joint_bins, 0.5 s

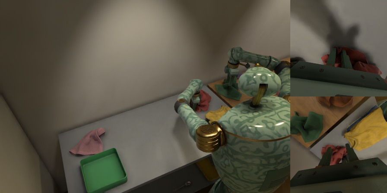R joints 109 44 -79 102 146 -132 41, 503 -215 240, 0 0 -100, -91 40 0, 44. L joints 88 -2 -88 51 108 -99 -22, 590 -12 15, 1 0 -100, 96 -28 1, 18. Torso joints 242. Base. Camera -423 706 1152, 72 -25 -64, -37 -93 -6

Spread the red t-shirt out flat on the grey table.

128 128 128 128 128 128 128 102 128 123 130 117 127 129 121 18 128 128 128 128
